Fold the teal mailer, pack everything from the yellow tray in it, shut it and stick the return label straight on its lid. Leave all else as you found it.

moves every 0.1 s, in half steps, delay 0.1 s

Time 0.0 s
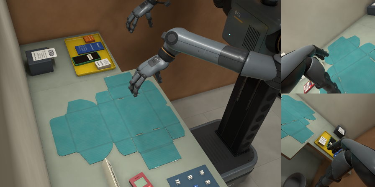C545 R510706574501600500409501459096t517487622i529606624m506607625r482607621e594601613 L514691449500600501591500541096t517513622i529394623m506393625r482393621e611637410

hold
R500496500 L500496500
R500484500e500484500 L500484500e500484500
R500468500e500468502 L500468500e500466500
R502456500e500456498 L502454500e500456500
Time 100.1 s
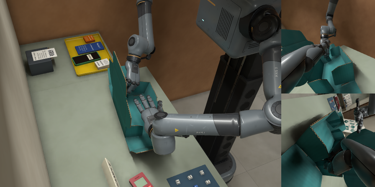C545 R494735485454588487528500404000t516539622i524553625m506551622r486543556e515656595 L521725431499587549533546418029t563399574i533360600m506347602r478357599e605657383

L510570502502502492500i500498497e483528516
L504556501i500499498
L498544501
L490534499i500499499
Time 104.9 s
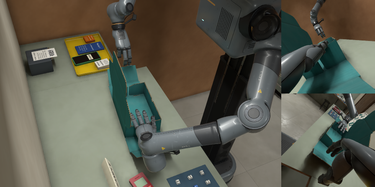C545 R490720530497600506529507404071t516503623i528591625m506591625r487541567e520614605 L518746430503586551532547418027t558397574i533360600m506347601r478355597e594669393

R487514559514500502500t501485498i501514499m500515500
hold
R496502499i500505499 Lr500503503
Lt498500501
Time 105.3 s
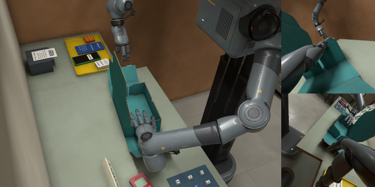C545 R488723544495599516528516405096t517489622i529605624m506605625r487541567e524613608 L518746430502586551532547418026t556396574i533360600m506347601r478355597e594669393

R495502497t500499500m500501500 Lt499500501
hold
hold
Lt498499500
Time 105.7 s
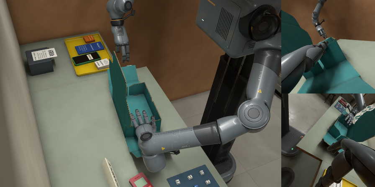C545 R488723543495599516528517406096t517487622i529605624m506607625r487541567e524613608 L518746430503586551532547418027t557397574i533360600m506347601r478357598e593669393

R497512497 Lt496499500
R498544500e479512486
R498572501 Lt497499500
R499576496
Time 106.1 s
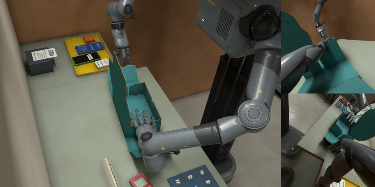C545 R488729544496599516528517406096t517487622i529605624m506607625r487541567e522615607 L518746430503586551532547418026t556396574i533360600m506347601r478356597e593669393

R503564488 Lt499499500
R507536473 Lt496499501
R510512459 Lt497499501
R510504453
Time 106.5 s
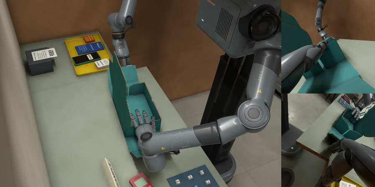C545 R489740540496599516528517406096t517487622i529605624m506607625r487541567e515621602 L518746430503586551532547418026t557396574i533360600m506347601r478356597e594669393

R508506453 Lt498500501
R508504453e482502481 Lt499500501
R507500454e481500479
R505498458 Lt497499500
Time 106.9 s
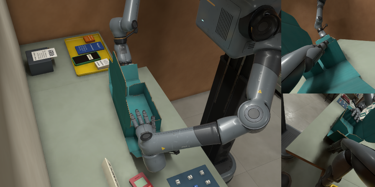C545 R492740530495599516528517406096t517487622i529605624m506607625r487541567e512622598 L518746430503586551532547418027t559397574i533360600m506347601r478356597e594669392

R501498465498500500500m500501499 Lt497499500
R500494469492500498500
R499488473486500497500 Lt497499500
R502486478479500493500
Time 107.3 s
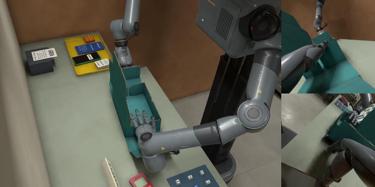C545 R493738523496599512528512405096t517487622i529605624m506606625r487541567e509623596 L517746430503586551532547418026t557396574i533360600m506347601r478356597e593669393

R501484480473500491500
R502486476473500491500
R503488474477500492500m500502499 Lt499500501
R503492474479500493500
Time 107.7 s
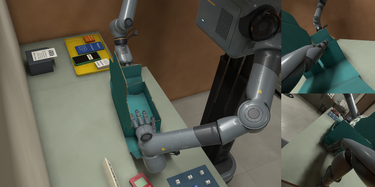C545 R495735518502600493529493404096t517487622i529605624m506606624r487541567e512626599 L518746430502586551532548418026t557396574i533360600m506347601r478356597e594669393

R503494474483500496500m500503500
R500498484490500498500
Rm500503500 Lt499500500
hold
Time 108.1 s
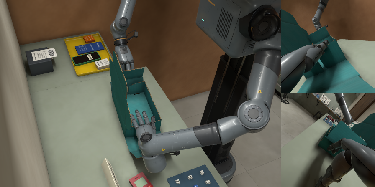C545 R496733514504598483528483406096t517487622i529605624m506607625r487541567e513629600 L518746430503586551532548418027t558397574i533360600m506347601r478356597e594669393

hold
R485496494487500495500 Lt499500500
R474490487471500491500 Lt498500500
R476488480464500489500 Lt498499500
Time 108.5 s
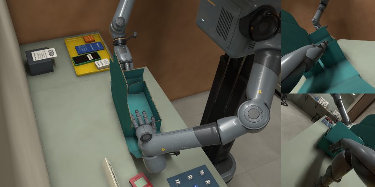C545 R494732513507597477528476407096t517487622i529605624m506607625r487541567e513631601 L518746430503586551532548418027t557397574i533360600m506347601r478356597e593669393

R484488473464500489500e515558506
R490488465469500490500e512556501
R493490455477500492500t500503501i500497501m500499500e509552496 Lt500500501
R497490448485500494500t500505502i500495501m500496500e506548491
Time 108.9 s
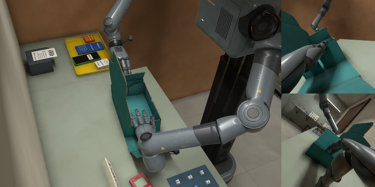C545 R492729506513588454525452416096t517487622i529605624m506607625r487541567e516642602 L517746430503586551532547418026t557396574i533360600m506347601r478356597e593669393

R499492448489500495500t500507502i499493501m500493500e506540491 Lt500501501
R502494451490500498500t500511501i499490500m500489500e503536488 Lt501501500
R506498454492500498500m500488500e505534489 Lt500501500
R507500456494500499500t500511500m500488500e507536489 Lt501500500
